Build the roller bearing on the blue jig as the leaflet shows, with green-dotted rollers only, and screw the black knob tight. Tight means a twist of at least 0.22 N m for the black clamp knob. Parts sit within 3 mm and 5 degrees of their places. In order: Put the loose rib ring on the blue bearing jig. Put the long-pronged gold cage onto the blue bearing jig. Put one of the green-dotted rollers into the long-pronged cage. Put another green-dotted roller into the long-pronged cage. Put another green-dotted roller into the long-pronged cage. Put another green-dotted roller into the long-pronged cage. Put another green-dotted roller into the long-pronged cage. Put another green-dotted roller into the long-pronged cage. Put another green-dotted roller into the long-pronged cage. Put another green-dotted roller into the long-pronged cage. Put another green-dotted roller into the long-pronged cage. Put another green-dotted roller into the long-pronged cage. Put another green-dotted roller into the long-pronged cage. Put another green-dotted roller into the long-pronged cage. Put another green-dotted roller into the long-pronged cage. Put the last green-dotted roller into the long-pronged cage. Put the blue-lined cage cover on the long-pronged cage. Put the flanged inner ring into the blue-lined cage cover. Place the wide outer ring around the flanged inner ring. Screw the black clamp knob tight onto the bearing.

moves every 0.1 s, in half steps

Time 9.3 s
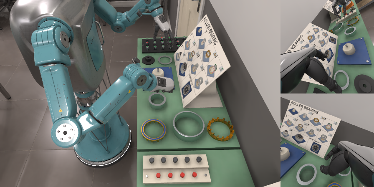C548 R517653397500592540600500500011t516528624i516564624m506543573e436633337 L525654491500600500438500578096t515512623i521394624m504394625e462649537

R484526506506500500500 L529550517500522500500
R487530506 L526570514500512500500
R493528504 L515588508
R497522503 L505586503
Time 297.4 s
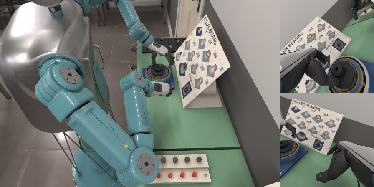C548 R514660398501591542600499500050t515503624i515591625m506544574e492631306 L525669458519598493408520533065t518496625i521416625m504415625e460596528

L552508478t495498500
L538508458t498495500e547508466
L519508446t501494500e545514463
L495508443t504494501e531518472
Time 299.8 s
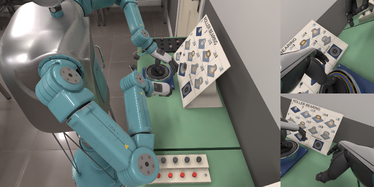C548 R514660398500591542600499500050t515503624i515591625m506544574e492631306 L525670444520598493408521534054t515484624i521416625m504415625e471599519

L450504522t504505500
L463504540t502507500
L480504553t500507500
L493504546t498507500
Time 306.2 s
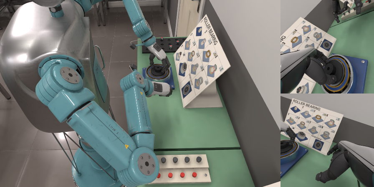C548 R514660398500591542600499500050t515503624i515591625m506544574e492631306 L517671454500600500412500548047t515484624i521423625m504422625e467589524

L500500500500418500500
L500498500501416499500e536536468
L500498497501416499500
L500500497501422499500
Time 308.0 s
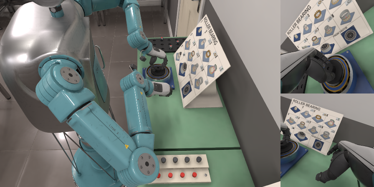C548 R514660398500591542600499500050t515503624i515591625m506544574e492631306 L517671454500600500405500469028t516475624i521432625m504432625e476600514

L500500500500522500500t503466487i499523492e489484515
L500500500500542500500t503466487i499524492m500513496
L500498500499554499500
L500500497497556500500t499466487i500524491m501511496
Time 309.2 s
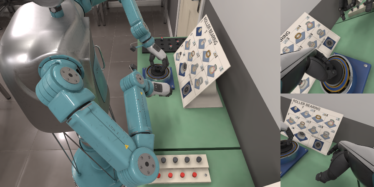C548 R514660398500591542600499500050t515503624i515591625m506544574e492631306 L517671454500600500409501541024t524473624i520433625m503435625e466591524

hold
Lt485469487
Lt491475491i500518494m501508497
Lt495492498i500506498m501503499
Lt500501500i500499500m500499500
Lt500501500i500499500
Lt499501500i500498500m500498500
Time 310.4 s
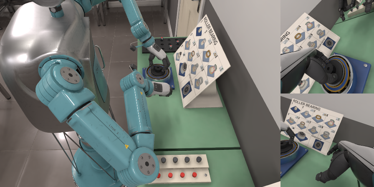C548 R514660398500591542600499500050t515503624i515591625m506544574e492631306 L517670454500600500409500542046t519484624i521422625m504423625e466590524

Lt496500500
hold
hold
L500502500500472500500
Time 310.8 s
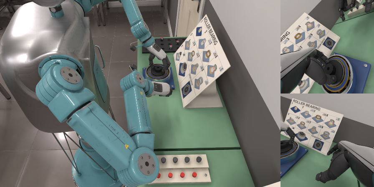C548 R514660398500591542600499500050t515503624i515591625m506544574e492631306 L517670454500600500408500540047t516484624i521422625m504422625e466590524

L500502500501444501500
L499500499500432500500
L500500500501432499500e535526467
L500500500501430499500
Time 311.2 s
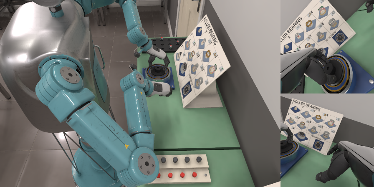C548 R514660399500591542600499500050t515503624i515591625m506544574e492631306 L517671454500600500400500493047t516484624i521422625m504422625e471597520

L501500499500434500500
L500502500500458500500
L500500500
hold
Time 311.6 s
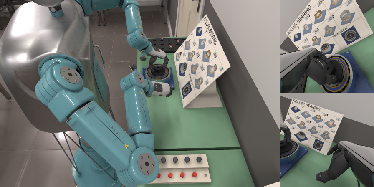C548 R514660398500591542600499500050t515503624i515591625m506544574e492631306 L517671454500600500405500468047t516484624i521422625m504422625e476601514

Lt500497500i500503500m500503500
Lt500495500i500505500m500505500
Li500505500m500505500
Lt500496500i500505500m500505500
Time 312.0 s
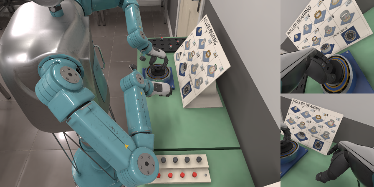C548 R514660398500591542600499500050t515503624i515591625m506544574e492631306 L517671454500600500405500469038t516480624i521427625m504427625e476601514

Lt499496500i500505500m500505500
Li500505500m500505500
Lt500496500i500505500m500505500
Lt500495499i500504499m500502499
Lt502482496i500512497m500505498
Lt503469489i499520493m501510496
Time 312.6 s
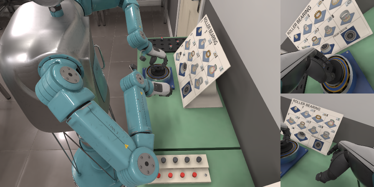C548 R514660398500591542600499500050t515503624i515591625m506544574e492631306 L517671454500600500405500469029t515476624i521432625m504432625e476601514

L500500500500504500500t503466487i499522492m501512496
L500500500500522500500t503466487i499524491m501513495e491486514
L500500500500542500500
L500500500500554500500
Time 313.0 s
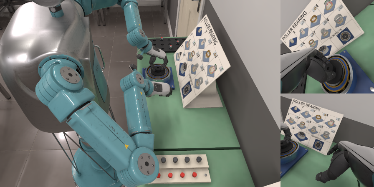C548 R514660399500591542600499500050t515503624i515591625m506544574e492631306 L517671454500600500401500488027t520475624i520432625m504434625e474599517

L500500500500556500500t499466487m500511496
L500500497500554500500e474474525
L499500496499552501500t492466487
L498500494499552501500
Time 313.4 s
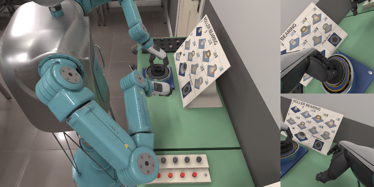C548 R514660399500591542600499500050t515503624i515591625m506544574e492631306 L517671454500600500403500525024t525474624i520432625m503436624e468594522

L499500496500548500500t489467486i501525491m502507497
L499500496499532499500
Lt486468487m502509497
Lt487469487i498522492m501512496
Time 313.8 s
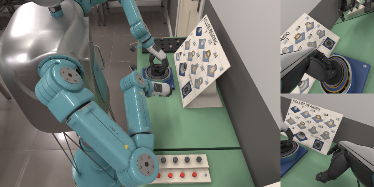C548 R514660398500591542600499500050t515503624i515591625m506544574e492631306 L516671453501600500409501542023t523472624i522435625m503433625e466592524

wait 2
Lt495484496i499510497m501507498
Lt501500500i501500500m500501500
Lt500501500i501499500m500499500
L502500506t499501500i501499500m500498500
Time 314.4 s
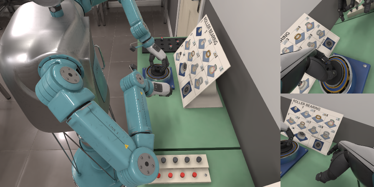C548 R514660398500591542600499500050t515503624i515591625m506544574e492631306 L517671453501600500409501542027t524474624i523433625m503432626e466592524

Lt498501500i500499500m500498500
Lt498502500i500498500m500497500
Lt495509500i499491500m501492500
Lt492512500i499488500m501492500
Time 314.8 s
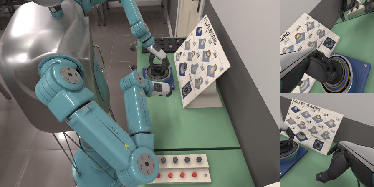C548 R514660399500591542600499500050t515503624i515591625m506544574e492631306 L517671454501600500409501542039t521480624i522427625m503426626e466591524

Lt493509500i499492500
Lt496503500i499498500
Lt499499500
hold
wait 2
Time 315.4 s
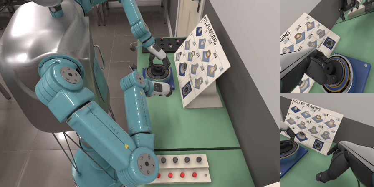C548 R514660398500591542600499500050t515503624i515591625m506544574e492631306 L517671454501600500409501542047t516485624i521422625m504422626e466591524

L500500500501472501500
L500500500501444501500t499500500e519524486
L500500500500432500500
L500500500499432499500
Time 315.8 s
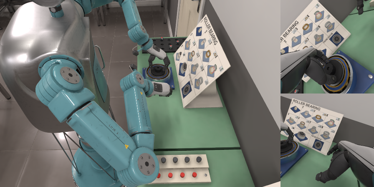C548 R514660398500591542600499500050t515503624i515591625m506544574e492631306 L517671454500600500400500505047t515485624i521422625m504422626e469595521

L500500500500432500500e539526460
L500500500501436499500
L501500499501458499500
hold
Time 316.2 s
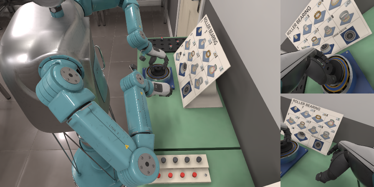C548 R514660398500591542600499500050t515503624i515591625m506544574e492631306 L517671454501600500405500469047t515485624i521422625m504422626e476601515

hold
L499500501501500501500t500497500i500503500m501503500
Lt500495500i500505500m501506500
Li500505500
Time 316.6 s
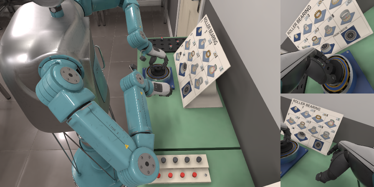C548 R514660398500591542600499500050t515503624i515591625m506544574e492631306 L517671454500600500405500469040t515481624i521426625m504426626e476601514

Lt500496500i500505500m500506500
Lt500496500i500505500m500506500
Lt500496500i500505500m500506500
Lt500496500i500505500m500503500
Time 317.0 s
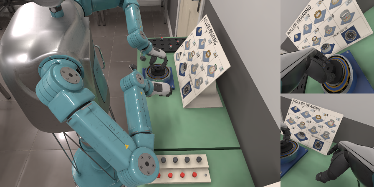C548 R514660398500591542600499500050t515503624i515591625m506544574e492631306 L517670454500600500405500469031t515478624i521431626m504432626e476601514

Lt500495499i500504499m500503499
Lt501481495i499512496m500507497
Lt503469489i499520493m500512495
L499500499500504500500t503466487i499523492m500513495
L500500500500522500500t502473491i499518494m500510496
L500500500500542500500t502476493i499517495e477480525
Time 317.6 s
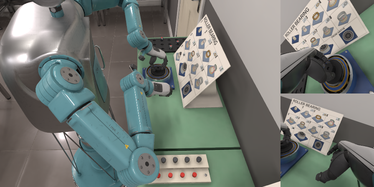C548 R514660398500591542600499500050t515503624i515591625m506544574e492631306 L517671454500600500402500478027t517475624i521432625m503433625e475600515

L500500500499554499500t501473491i499519494m501511496
L499500499499556499500t499469488i500522492
L500500497500554500500t497467487i500523492
L500500494499554501500t495468487
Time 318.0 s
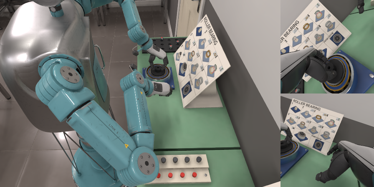C548 R514660399500591542600499500050t515503624i515591625m506544574e492631306 L517671454500600501401500516025t523474624i520432625m503436625e469596522

L499498493499552501500t492468488e484474515
L499498496500548500500
L499498496499532499500t489470488i500524491m502509496
hold
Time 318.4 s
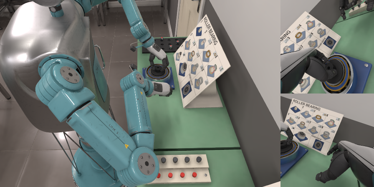C548 R514660399500591542600499500050t515503624i515591625m506544574e492631306 L517671454501600500409501541024t526473623i522432625m503435625e466592524

Lt485470488i499524491
Li498522492m502511496
hold
Lt495485496i499510497m501507498
Lt501500500i501500500m500501500
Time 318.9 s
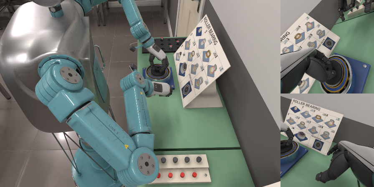C548 R514660398500591542600499500050t515503624i515591625m506544574e492631306 L517671453501600500409501542024t523473624i522434625m503433625e466592524

Lt500501500i500499500m500499500
Lt499501500i500499500
Lt498501500i500499500m500498500
Lt499502500i500498500m500497500
Lt496509500i499491500m500491499
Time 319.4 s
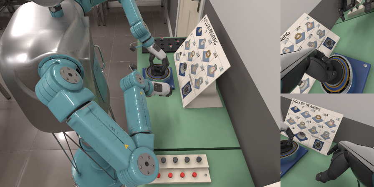C548 R514660398500591542600499500050t515503624i515591625m506544574e492631306 L517670454501600500409501542030t523476624i523431625m503430626e466592524

Lt493511500i499488500
Lt493508500i499492500m501494500
Lt496502500i499499500
hold
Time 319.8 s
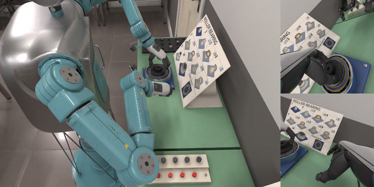C548 R514660398500591542600499500050t515503624i515591625m506544574e492631306 L517670454501600500409501542048t516485624i521422625m504422625e466592524

hold
L500500500501472501500t499499500
L500502500501444501500e521522484
L499500499500432500500
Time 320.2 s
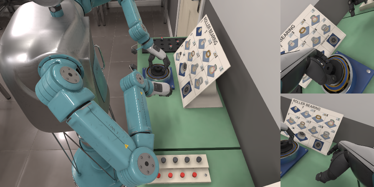C548 R514660398500591542600499500050t515503624i515591625m506544574e492631306 L517671454500600500402500518047t515484624i521422625m504422625e468594523

L501500499500432500500
L500500500500432500500
L500500500501436499500e538524461
L500500500501458499500
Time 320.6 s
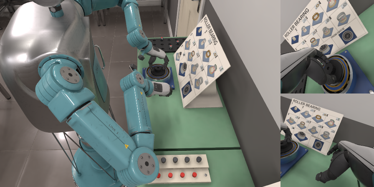C548 R514660398500591542600499500050t515503624i515591625m506544574e492631306 L517670454500600500404500472047t515484624i521422625m504422625e475600516

hold
hold
L500500500500500500500t500498500i500502500m500503500
Lt500495500i500505500m500505500
